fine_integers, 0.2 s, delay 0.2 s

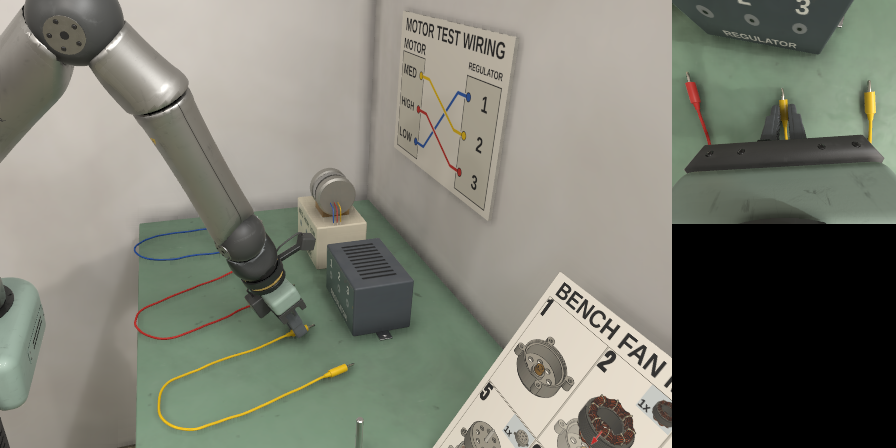R -7 -515 18, 11 -41 -91, -96 -27 0, 11. Camera -796 -330 606, 86 -28 -43, -30 -95 2
-692,-51517,1797,22539,-17130,5005,1132

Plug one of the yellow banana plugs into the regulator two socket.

-572,-51668,2879,22561,-17143,5007,0
